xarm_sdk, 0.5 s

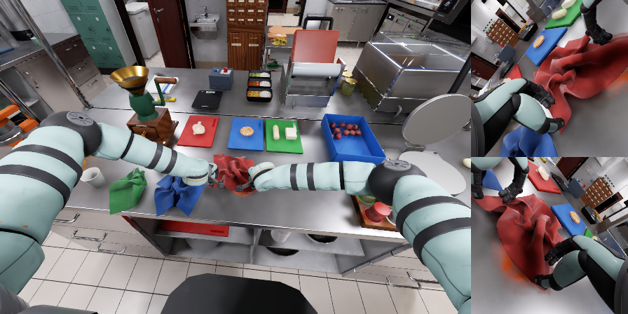R 502 -15 883, 0 0 -100, 98 19 0, 29, tips 13 18 105, 17 61 105, 4 60 105. L 505 141 883, 0 0 -100, -100 9 0, 30, tips 13 -18 104, 18 -61 105, 4 -60 105. Base. Head 6 46. Camera 89 9 1489, 67 7 -74, 10 -100 0
right.set_servo_cartesian([501.8, -15.1, 883.4, -179.9, 0.0, 100.7])
right.set_gripper_position(311)
right.move_thumb(13.0, 18.2, 104.8)
right.move_index(17.5, 60.7, 105.5)
right.move_middle(3.9, 59.9, 105.3)
left.set_servo_cartesian([505.0, 140.6, 883.1, 179.8, -0.2, -95.1])
left.set_gripper_position(312)
left.move_thumb(12.8, -18.3, 104.1)
left.move_index(18.0, -60.9, 105.3)
left.move_middle(3.9, -60.2, 105.2)
base.move(0.0, 0.0, 0.0)
head.move(5.6, 45.8)

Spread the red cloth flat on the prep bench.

right.set_servo_cartesian([500.9, -14.8, 875.8, -179.9, 0.0, 100.6])
right.set_gripper_position(309)
right.move_thumb(13.0, 18.5, 104.7)
right.move_index(17.4, 60.2, 105.5)
right.move_middle(3.9, 60.1, 105.4)
left.set_servo_cartesian([505.9, 143.6, 878.4, 180.2, 0.3, -95.6])
left.set_gripper_position(314)
left.move_thumb(12.9, -18.0, 104.2)
left.move_index(18.0, -60.5, 105.4)
left.move_middle(3.8, -59.7, 104.8)
base.move(0.0, 0.2, 0.0)
head.move(5.7, 45.8)
